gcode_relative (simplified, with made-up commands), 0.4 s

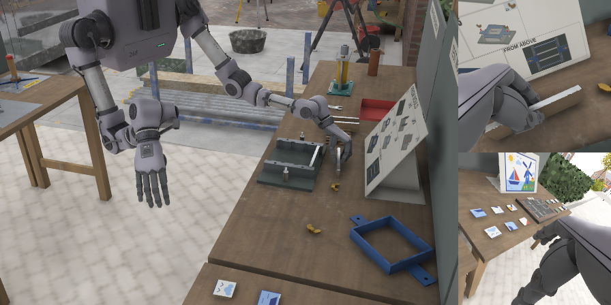R 499 -330 212, 14 2 -99, 73 -68 9, 96, tips 15 -12 123, 26 105 124, 5 106 125, -16 106 122, -40 102 103. L 652 383 29, 16 -32 -93, -90 -44 0, 4, tips 15 -37 124, 21 -56 126, 5 -56 125, -12 -56 121, -30 -54 109. Base. Camera 1292 -936 890, -58 64 -50, 75 66 -3

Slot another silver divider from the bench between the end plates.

T2 G91 G1 X-0.2 Y0.0 Z3.9 A0.0 B0.0 C0.0 S0.0
T2 M100 (little) -1.3 -0.7 0.1
